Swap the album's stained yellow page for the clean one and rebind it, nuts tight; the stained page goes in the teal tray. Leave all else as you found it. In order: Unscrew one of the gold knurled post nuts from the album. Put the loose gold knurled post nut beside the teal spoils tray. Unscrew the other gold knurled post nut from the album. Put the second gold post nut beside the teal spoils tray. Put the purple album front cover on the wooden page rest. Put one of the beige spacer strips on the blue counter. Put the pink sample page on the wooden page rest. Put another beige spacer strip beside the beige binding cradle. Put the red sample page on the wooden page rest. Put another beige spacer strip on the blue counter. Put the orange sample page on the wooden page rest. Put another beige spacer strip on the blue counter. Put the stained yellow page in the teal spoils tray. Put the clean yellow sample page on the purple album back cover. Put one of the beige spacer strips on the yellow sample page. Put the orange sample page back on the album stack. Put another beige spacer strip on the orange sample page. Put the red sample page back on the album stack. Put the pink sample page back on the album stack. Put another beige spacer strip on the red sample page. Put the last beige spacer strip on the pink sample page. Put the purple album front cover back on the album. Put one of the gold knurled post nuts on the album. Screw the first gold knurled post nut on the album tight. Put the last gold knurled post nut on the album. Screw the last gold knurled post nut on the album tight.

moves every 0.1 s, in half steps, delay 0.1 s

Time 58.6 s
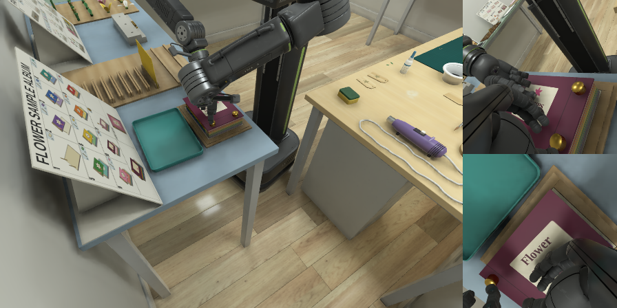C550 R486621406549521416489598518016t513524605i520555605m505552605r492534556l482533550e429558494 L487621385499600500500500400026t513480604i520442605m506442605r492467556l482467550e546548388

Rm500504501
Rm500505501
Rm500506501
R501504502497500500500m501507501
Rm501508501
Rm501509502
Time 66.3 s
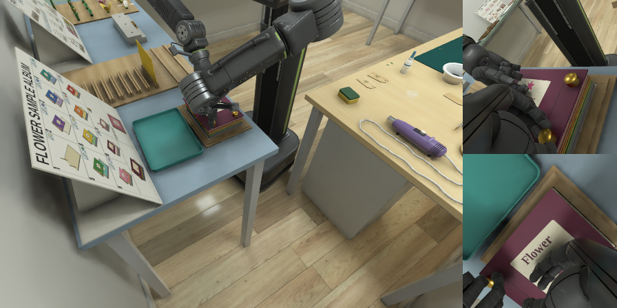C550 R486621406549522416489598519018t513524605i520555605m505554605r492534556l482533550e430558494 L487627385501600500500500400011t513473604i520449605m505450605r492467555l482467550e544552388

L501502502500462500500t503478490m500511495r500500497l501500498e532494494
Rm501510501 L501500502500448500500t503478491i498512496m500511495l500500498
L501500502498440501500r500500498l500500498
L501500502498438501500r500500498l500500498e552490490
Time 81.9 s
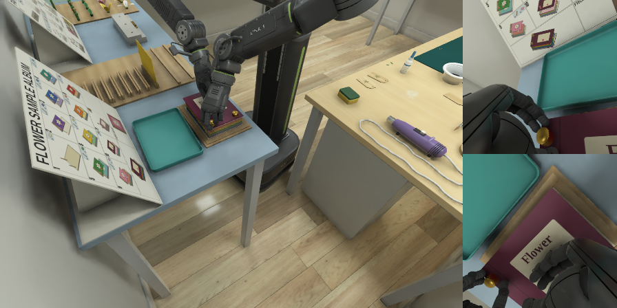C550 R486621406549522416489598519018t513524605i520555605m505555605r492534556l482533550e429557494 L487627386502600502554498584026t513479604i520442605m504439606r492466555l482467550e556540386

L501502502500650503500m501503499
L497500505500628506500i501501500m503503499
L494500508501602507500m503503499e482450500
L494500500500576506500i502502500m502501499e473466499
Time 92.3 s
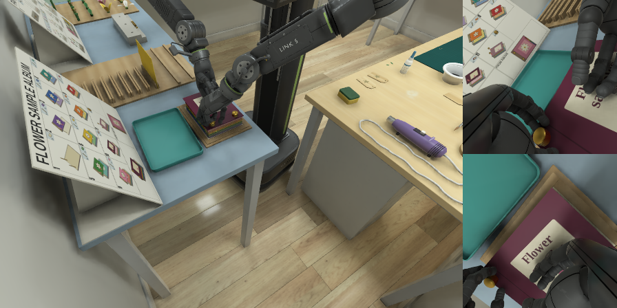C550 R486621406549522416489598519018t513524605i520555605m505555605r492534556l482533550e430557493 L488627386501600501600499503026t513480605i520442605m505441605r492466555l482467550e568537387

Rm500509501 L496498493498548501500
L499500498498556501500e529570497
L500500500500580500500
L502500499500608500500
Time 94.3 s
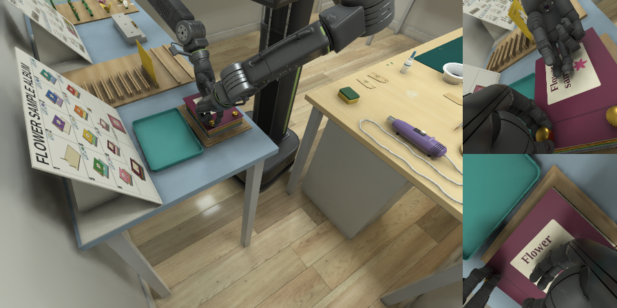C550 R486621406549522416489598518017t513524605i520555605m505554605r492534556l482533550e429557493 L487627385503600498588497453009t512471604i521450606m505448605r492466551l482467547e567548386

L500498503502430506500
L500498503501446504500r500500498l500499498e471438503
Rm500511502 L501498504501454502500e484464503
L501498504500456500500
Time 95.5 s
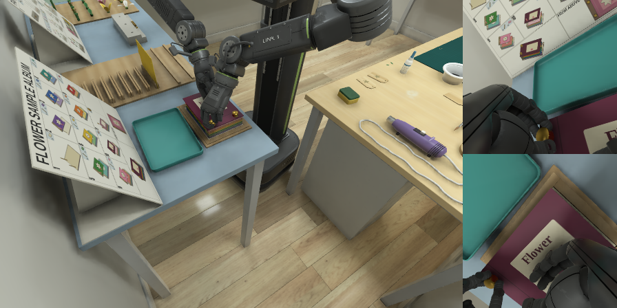C550 R486621406549522416489598519018t513524605i520555605m505554605r492534556l482533550e430557493 L487627386500600502550498586009t514471604i520450605m504449604r491465547l482465543e567550386

L498498504497344497500t502489497i498507498m500504499r500499499e304406533
L500496500495376497500t502496499i499503499m500503499e335408541
L502496499493420495500t501501500i500499500m500501499r500501500e389436537
Lt501502500i500499500m500500499r500501500
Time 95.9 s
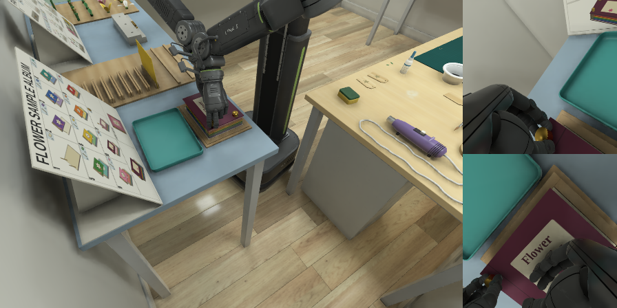C550 R486621406549522416489598519018t513524605i520555605m505554605r492534556l482533550e430556493 L487627386499600501475499597010t512471604i520450605m504448605r491464547l482465543e542540389

Lt501502500i500498500m500499500
Lt501502500i500498500m500498500
Lt501504500i500496500m500496500
L501500502502500499500t500505500i500494500m501494500r500500501l501502502
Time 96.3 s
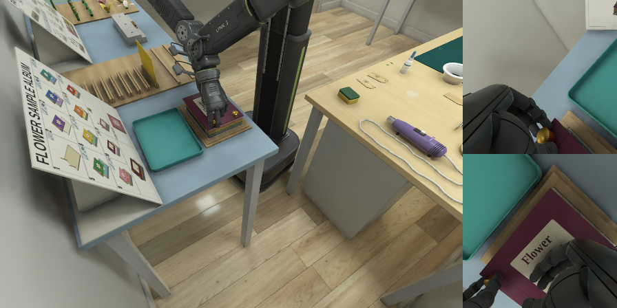C550 R486621406549522416489598519018t513524605i520555605m506554605r492534556l482533550e430556493 L487627386500600499465501594016t513475604i521447605m504446604r491465547l482465543e535536392

Lm501496501r500501505l501502503
Rm500510502 Lt499503500r500501504l500501505
hold
L501500502500504500500r500500502l500500503
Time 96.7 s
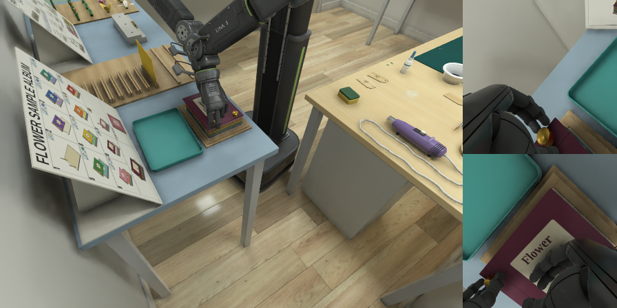C550 R486621406549522416489598519018t513524605i520555605m505555606r492534556l482533550e430557493 L487627386500600500465500594025t513479604i521442605m505442605r492466551l482467547e535536392

L500500500500540500500i499500500
Rm500509500 L501500502500586500500r500500502
L501500502501626502500r500500502l500500501e603506470
Rm500509500 L504498505501648502500e649540465
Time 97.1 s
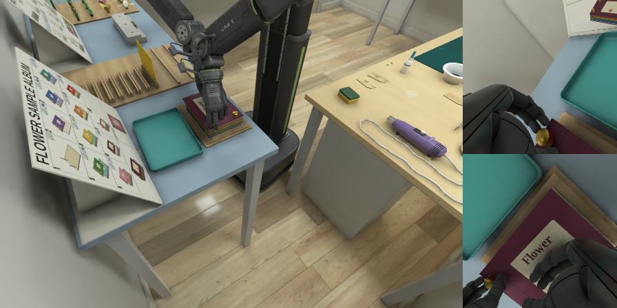C550 R486621406549522416489598519018t513524605i520555605m505555605r492534556l482533550e430557493 L487627385501600500500500600025t513480604i520442605m505442605r492466554l482467549e541535389

L504500505501656502500r500500502e677564470
L506498500498658501500e674570486
L505498496498654501500i501500500e643552499
L505500496500650503500e596522505
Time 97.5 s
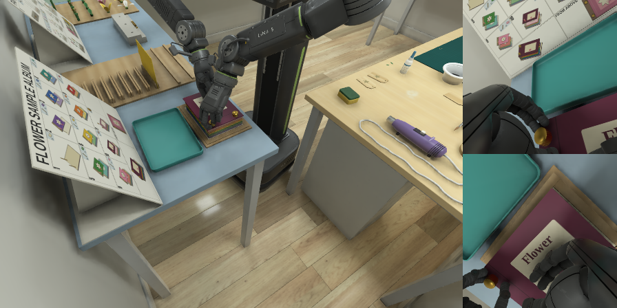C550 R486621406549522416489598519018t513524605i520555605m505554605r492534556l482533550e430557493 L487627386502600501568497573025t513480604i519442605m505442605r492466555l482467550e561542386

Re500516506 L503500497501632504500
L500498497501606507500
L498498494499582508500e476460499
L495498491500566506500
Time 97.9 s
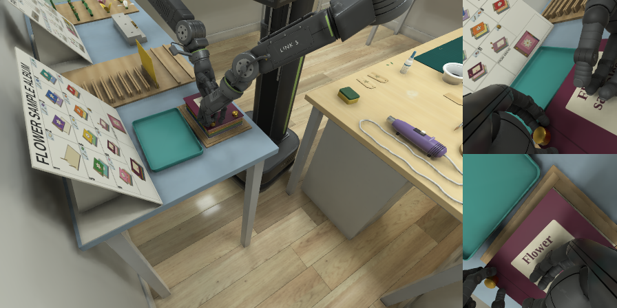C550 R486620406549522416489598519018t513524605i520555605m505555605r492534556l482533550e430557493 L488627386502600501600498505025t513480604i520442605m505442605r492466556l482467550e571540387

L495498491498562504500m501499500e509538498
L496498495498578501500e513578502
Rm501509501 L499498498500606500500
L500498500503632500500
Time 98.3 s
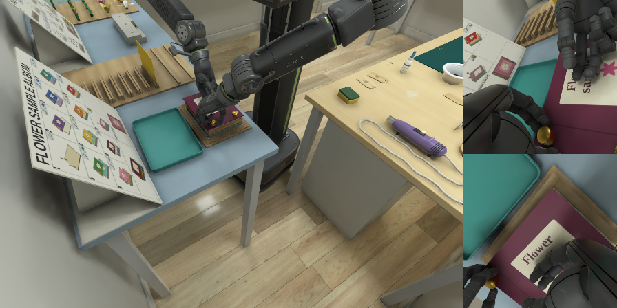C550 R486620406549522416489598519018t513524605i520555605m505555605r492534556l482533550e430557493 L487627385502600499594497465025t513480604i520442605m506442605r492466556l482467550e571548387

L500498503504648502500m499500500e411552500
L497498505505656503500t500496500i500505500m499505500
L495498504504658502500e363518512
L495498504503634500500t500496500i500505500m500505500e368498515
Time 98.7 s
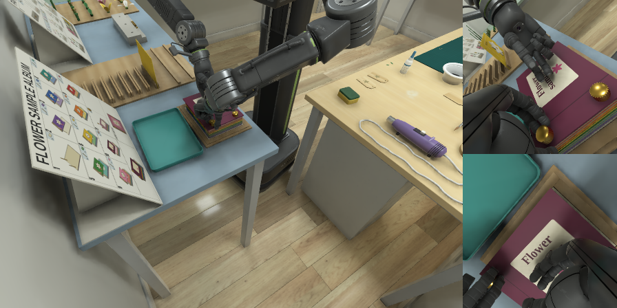C550 R486621406549522416489598519018t513524605i520555605m505554605r492534556l482533550e430557493 L487627385501600499547499412021t513478604i520444605m505444605r492466556l482467550e562554386

L497496503502586499500t500496500i500505500m500505500
Li500505500m500505500
L500498500499516498500t500496500i499500500m500505500
L502498499499480498500t500499500i499502500m500501500
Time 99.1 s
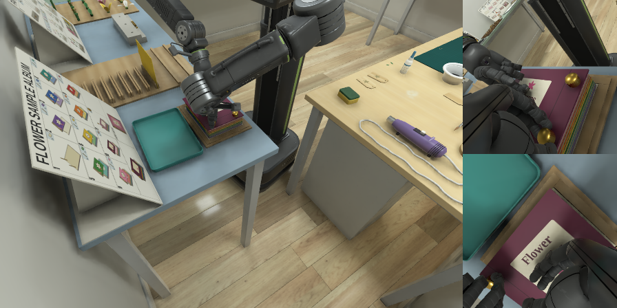C550 R486621406549522416489598519018t513524605i520555605m506554605r492534556l482533550e430557493 L487627385500600500502500400013t513474604i521449606m505450605r492466556l482467550e546554388

Rm500510502 L502500499499430498500t500495499i499504499m500502499r500500499e558488490
L503500500499384498500t501491497i499507498m500504498r500500497l501500498
L503500500498356501500t501490497i499507498m500505498
L504498502498348501500t501490496i499507497m500505497e614466492
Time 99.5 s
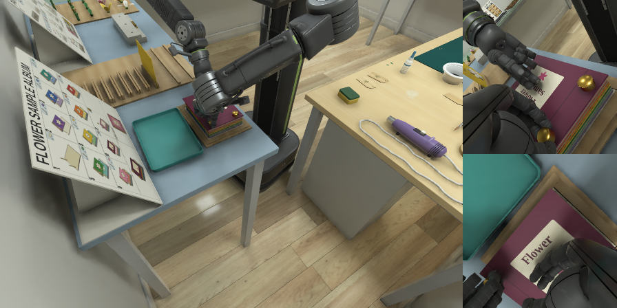C550 R486621406549522416489598519018t513524605i520555605m505555606r492534556l482533550e430557493 L487627385501600499538499408010t513472604i520449606m505450605r492466554l482467549e553552387

L504498502500348503500t500489496i498508497m500506497r500500498l501500498
Rm500509500e500510503 L503498503501362504500r500500498e557434502
L501498504502392506500t501491497i498508498r500500498l500500498
Rm500509500 L501498504502422506500r500500498l500500498
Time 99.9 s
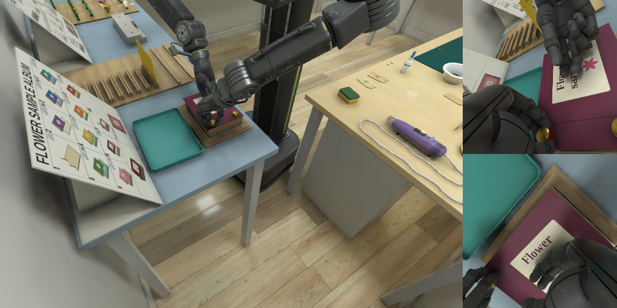C550 R486621406549522416489598518018t513524605i520555605m505554605r492534556l482533550e430557493 L487627385503600498593497464009t513471603i520449605m505450605r492466551l483467547e568545386

L501498504501442504500e470432505
L501498504501452502500r500500498l500500498e484458503
L501498507501456502500
L501498504501456502500
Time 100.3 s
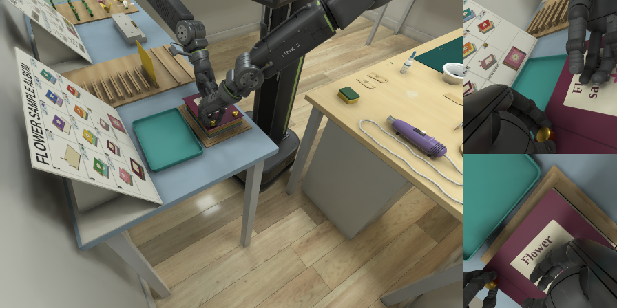C550 R486621406549522416489598519017t513524605i520555605m505554605r492534556l482533550e429557493 L487627385501600499600499497010t513472604i520449606m505450605r492466549l482467544e566535387

L501500504500440500500t500490497r500499499l500499499
Rm500511502 L501500504500406500500
L498498501498372501500e503576500
L499498498497350503500t504491497r500499499l500499499
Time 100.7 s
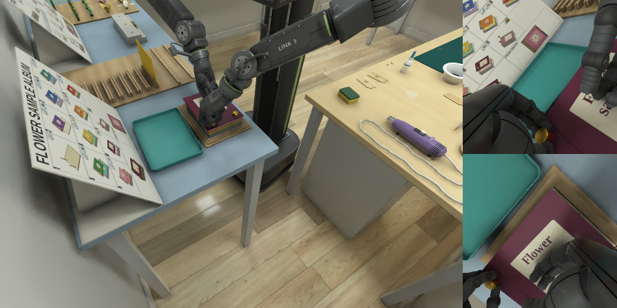C550 R486621406549522416489598519018t513524605i520555605m505554605r492534556l482533550e429557493 L487627386502600501594497533009t510471603i520450605m505448605r492466548l482466543e572542387

L497496500495342504500e424544497
L498498501497340503500e387522499
L497500505497342500500e341466507
Re500508503 L497500505497342497500e308416527
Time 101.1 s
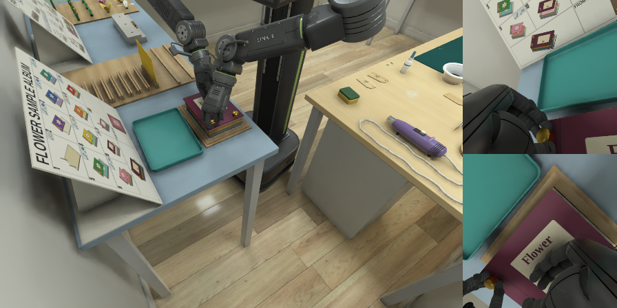C550 R486621406549522416489598519018t513524605i520555605m505555606r492534556l482533550e430557493 L487627385500600502537498593010t512472604i520450606m505450605r492465547l482465543e564550386

L497496503495364497500e319402541
L500492500495408497500e375424538
Lt504491498i499506498r499499500e431454527
L501490502497480497500
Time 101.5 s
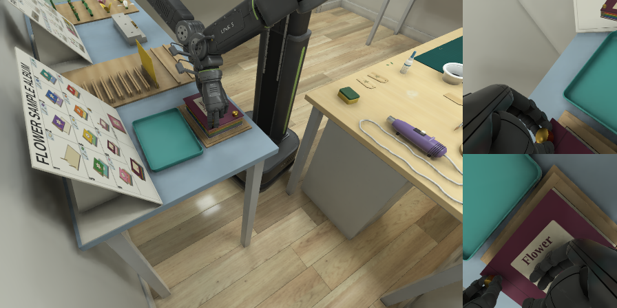C550 R486621406549522416489598519018t513524605i520555605m505555606r492534556l482533550e430557493 L487627385499600500468500595010t512472604i520450605m505450605r492465547l482465542e536536391

Le478482511
Rm501509500 L501494502i499506498
Lt501493498i499504498m500503498
Lm500503499
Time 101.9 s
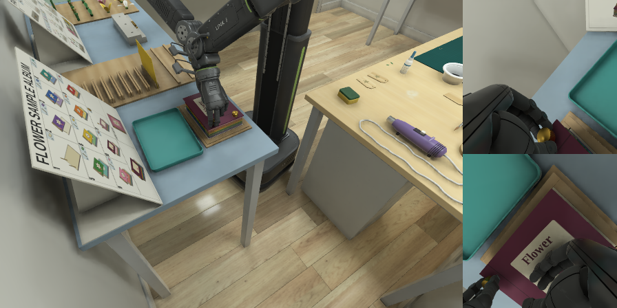C550 R486621406549522416489598519018t513524605i520555605m505554605r492534556l482533550e430557493 L487626386500600499465501594010t514473604i521450605m505451604r491464547l482465542e534534392

hold
Lt500493498
hold
hold
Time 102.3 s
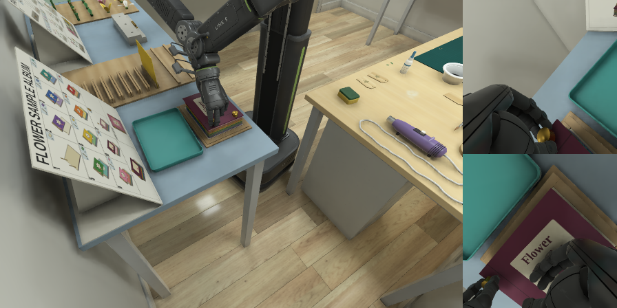C550 R486621406549522416489598519018t513524605i520555605m505554605r492534556l482533550e430557493 L487626386500600500465501594010t514473604i520450605m505451605r491464547l482465542e534534392

Rm500511502
hold
hold
hold
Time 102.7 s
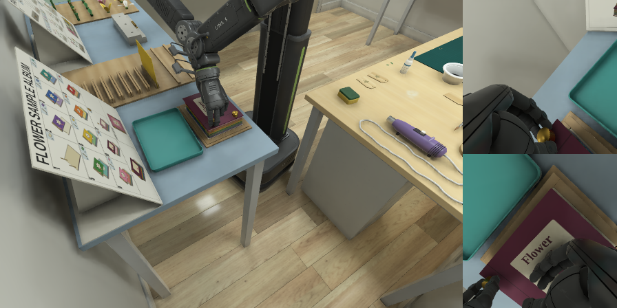C550 R486621406549522416489598519018t513524605i520555605m505555606r492534556l482533550e430557493 L487626386500600500465501594010t514473604i520450605m505451605r491464547l482465542e534534392

L498490494500512500500
L496482483500526500500
Rm501509501 L491482468500546500500
L489488457500562500500
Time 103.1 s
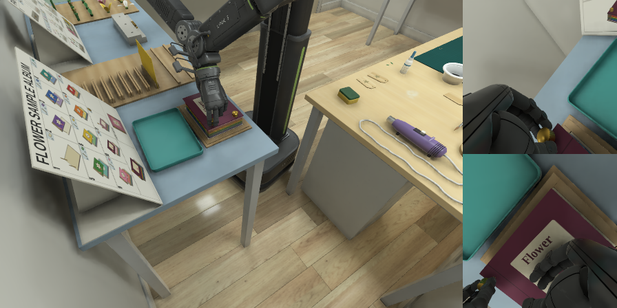C550 R486621406549522416489598519018t513524605i520555605m505555606r492534556l482533550e430557493 L486624384500600500473501596010t514473604i520450605m505451605r491464547l482465542e535533392

L486498446500578500500e564504480
L482502439501590502500t499491498e587528473
L483506433500596500500t499490497i499506499m499505498e600544473
L484506429498598501500t500489496i499506498m499505497e604552477
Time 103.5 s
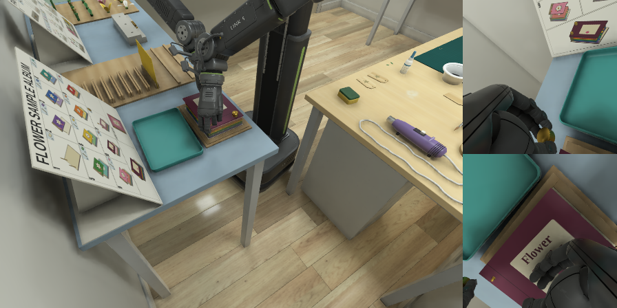C550 R486621406549522416489598519018t513524605i520555605m506555606r492534556l482533550e430557493 L484624376501600501515499599010t513473604i520450605m505451605r491464547l482465542e544533389

Rm500508500 L484506429498598501500e589556484
L483508428500598503500e576554490
L483510428500596503500e549546495
Rm500509501 L485514426500592503500e519542497
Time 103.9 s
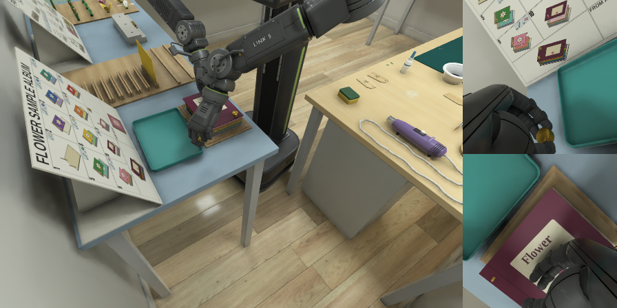C550 R486621406549522416489598519018t513524605i520555605m506554605r492534556l482533550e430557493 L481625365502600501564498577009t513472604i521450605m504451604r491464547l482465542e559541386

L483522425498578504500e498546501
L480532425497560505500e476558502
L479542432498538507500e467564507
L483550443497522505500
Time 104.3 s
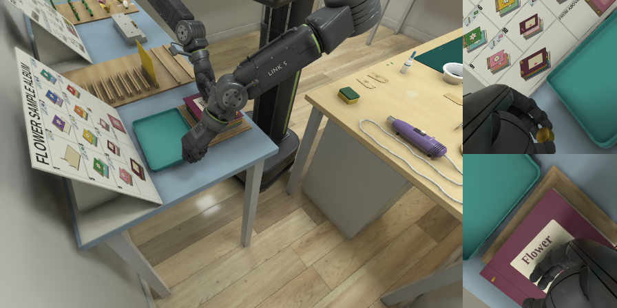C550 R486621406549522416489598519018t513524605i520555605m505554605r492534556l482533550e430557493 L479630353502600501590498544009t513472604i521450605m504451604r491464547l482465542e560548386

Rm500509502 L489552462498510504500
L495550478
L495536491
Lt500492498i499505499m500504499
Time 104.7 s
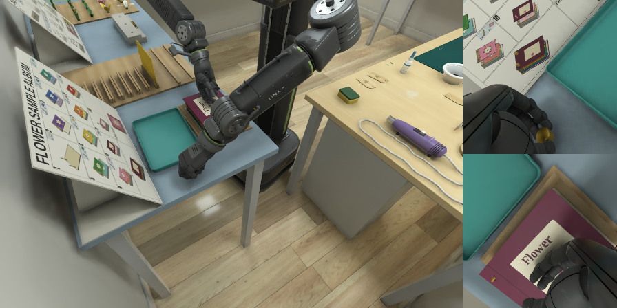C550 R486621406549522416489598519018t513524605i520555605m505555606r492534556l482533550e430557493 L477638346501600500593499538009t513472604i521450605m504451604r491464547l482465542e555557387

Lt500497500i500502500m500501500
Lt500501500i500499500m500499500
Rm500509500 Li500498500
L500498503t501501500i500497500m500498500
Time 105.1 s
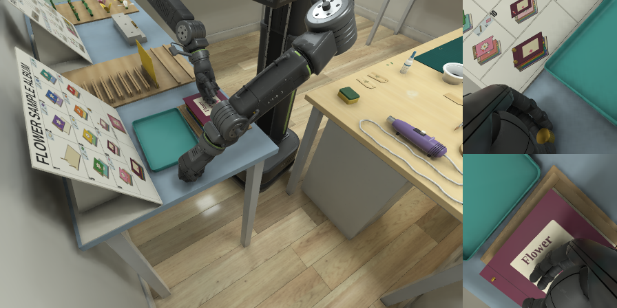C550 R486621406549522416489598519018t513524605i520555605m505555606r492534556l482533550e430557493 L476639346500600500593500538011t512474604i521450605m504450605r491464547l482465542e554559388

L502484506500504500500t501502500i500497500m500497500
Rm500509501 L506468510500512500500t501505500i500493500m500494500r500501501l500500501
L514456520500528500500t500505500i499494500m500494500r500501504
L522456532500546500500t500503500m501496500r500501503l500501503
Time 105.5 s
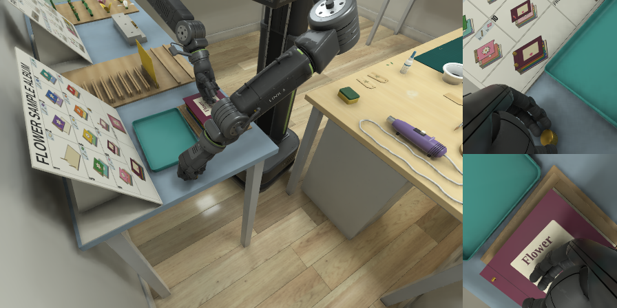C550 R486621406549522416489598519018t513524605i520555605m505554605r492534556l482533550e430557493 L477635347500600500595500532022t513478604i521444605m504444605r491465549l481465543e557558387

Rm500510502 L532462544500568500500r500501505l501502505
L540468553500584500500r500501504
Rm500510501 L543474560502594499500r500501504l500500503e527512501
L546476563503600500500m500499500r500500502l500500501e518510503
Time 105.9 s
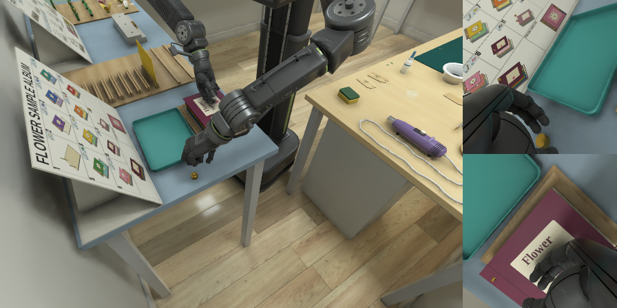C550 R486621406549522416489598519018t513524605i520555605m505555606r492534556l482533550e430557493 L482631354501600499600499499025t513479604i520442605m505442605r491466554l482467548e563559387

L545476565503602500500l500500501e507504502
Rm501510501 L546476566503604500500r500500501e497500500
L546476566503604500500l501500501
L547476565503604500500
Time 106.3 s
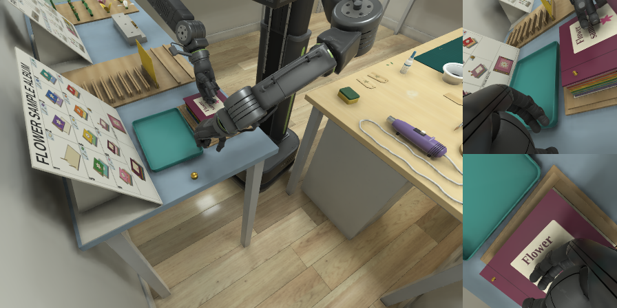C550 R486621406549522416489598519018t513524605i520555605m505554605r492534556l482533550e430557493 L489627364500600499584499446025t513479604i520442605m505441605r491466555l482467549e566559387

L546476566503602500500e485490497
L547476565502602499500e479472494
L546478566502602499500e476454494
L546478566503604497500e462434493
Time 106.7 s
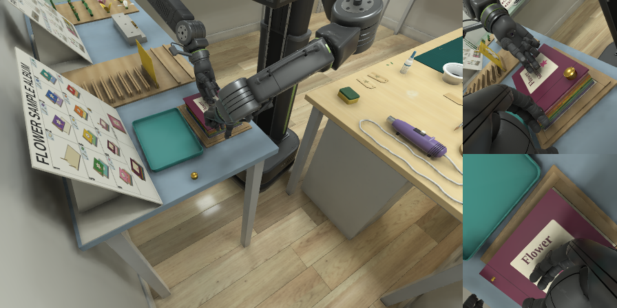C550 R486621406549522416489598519018t513524605i520555605m505554605r492534556l482533550e430557493 L497623374499600499543499410025t513479604i520442605m505441605r491466556l482467550e565557387

L545478565503602497500e455414494
Re500510503 L545478565502598496500e449404499
L538482563500586497500e456416504
L528490560500572497500e460440505
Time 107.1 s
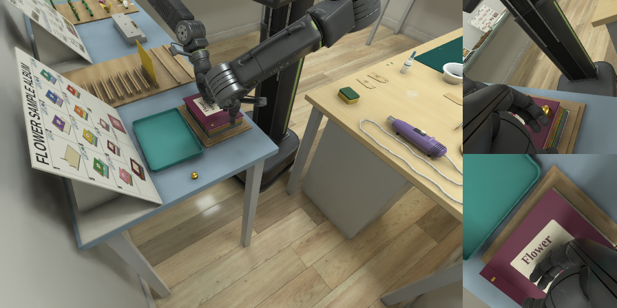C550 R486621406549522416489598519018t513524605i520555605m505554605r492534556l482533550e430557493 L504620386499600499483499401025t513479604i520442605m505441605r491466556l482467550e558542386

L509502560500550497500
L494510558500532497500
L489510543502518499500
L491506526502508499500
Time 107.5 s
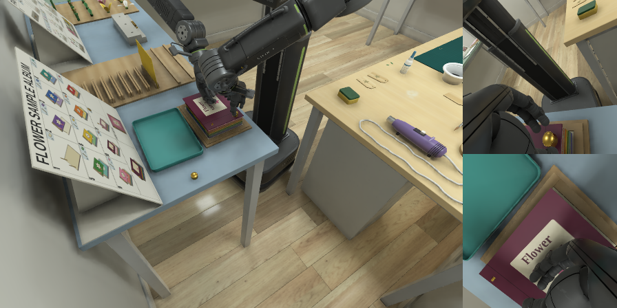C550 R486621406549522416489598519018t513524605i520555605m506555605r492534556l482533550e430557493 L505621394500600499462499408025t513479604i520442605m505441605r491466556l482467550e554538387

L496502511
hold
hold
Rm500510502
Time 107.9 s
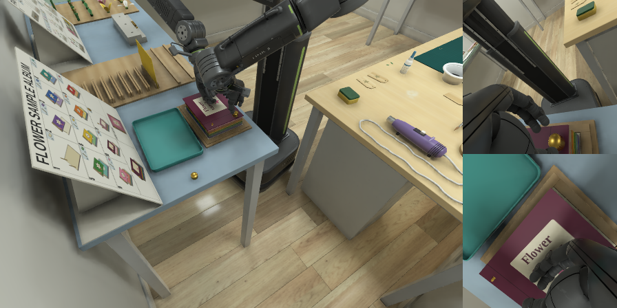C550 R486621406549522416489598519018t513524605i520555605m506555605r492534556l482533550e430557493 L504621396500600500460500408025t513479604i520442605m505441605r491466556l482467550e553538387

hold
hold
hold
Rm500508500 L498498501
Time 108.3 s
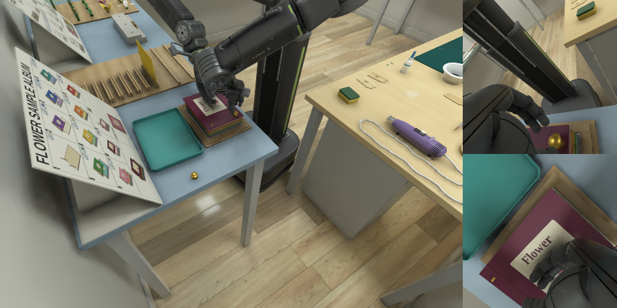C550 R486621406549522416489598519018t513524605i520555605m505556606r492534556l482533550e430557493 L504621396500600500460500408025t513479604i520442605m505441605r491466556l482467550e552539387

hold
hold
hold
hold
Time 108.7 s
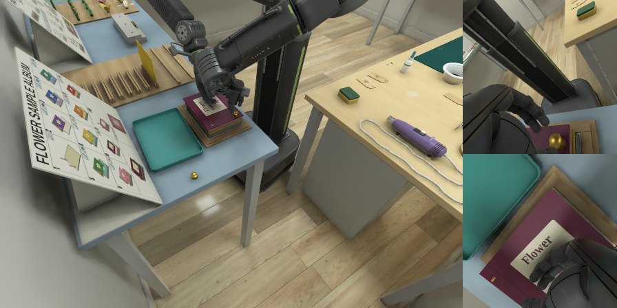C550 R486621406549522416489598519018t513524605i520555605m505555605r492534556l482533550e430557493 L504621396500600500460500408025t513479604i520442605m505441605r491466556l482467550e552538387

hold
hold
hold
hold
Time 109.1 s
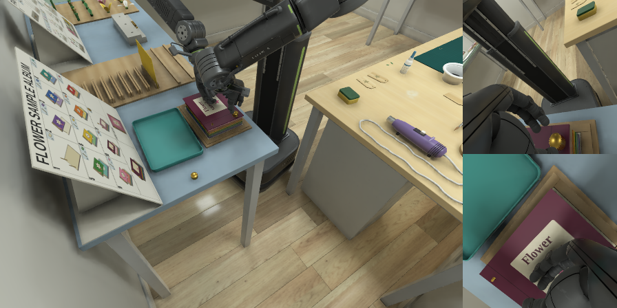C550 R486621406549522416489598519018t513524605i520555605m505554605r492534556l482533550e430557493 L504621396500600500460500408025t513479604i520442605m505441605r491466556l482467550e552538387

hold
hold
hold
hold
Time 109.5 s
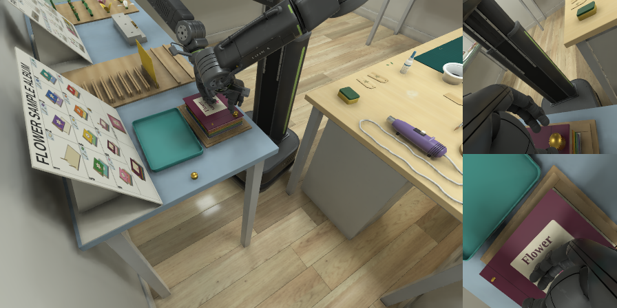C550 R486621406549522416489598519018t513524605i520555605m505554605r492534556l482533550e430557493 L504621396500600500460500408025t513479604i520442605m505441605r491466556l482467550e552538387

hold
hold
hold
hold
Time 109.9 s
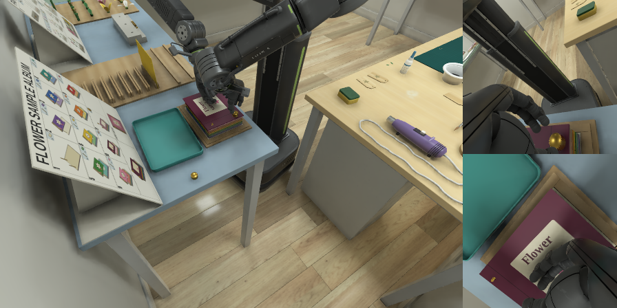C550 R486621406549522416489598519018t513524605i520555605m505554605r492534556l482533550e430557493 L504621396500600500460500408025t513479604i520442605m505441605r491466556l482467550e552538387

hold
hold
hold
hold
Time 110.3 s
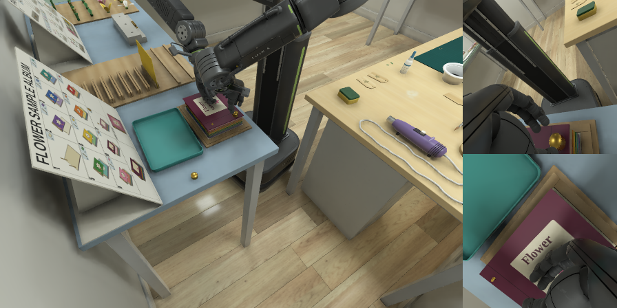C550 R486621406549522416489598519018t513524605i520555605m505554605r492534556l482533550e430557493 L504621396500600500460500408025t513479604i520442605m505441605r491466556l482467550e552538387

hold
hold
hold
hold
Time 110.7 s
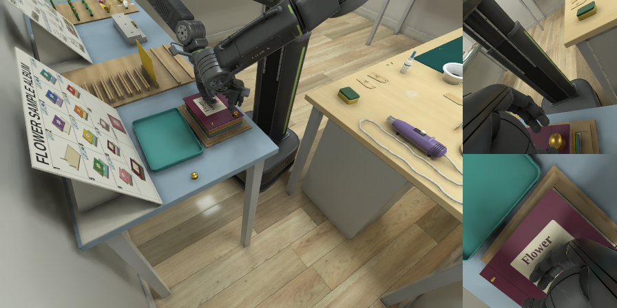C550 R486621406549522416489598519018t513524605i520555605m505554605r492534556l482533550e430557493 L504621396500600500460500408025t513479604i520442605m505441605r491466556l482467550e552538387

hold
hold
hold
hold
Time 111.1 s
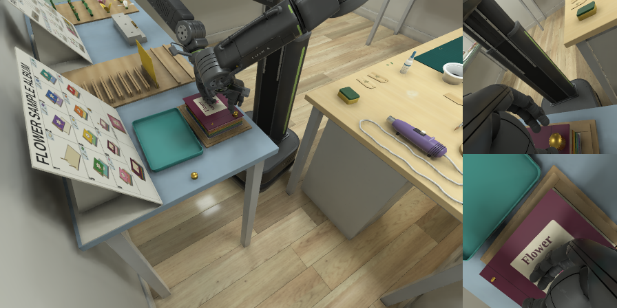C550 R486621406549522416489598519018t513524605i520555605m505555605r492534556l482533550e430557493 L504621396500600500460500408025t513479604i520442605m505441605r491466556l482467550e552538387

hold
hold
hold
hold
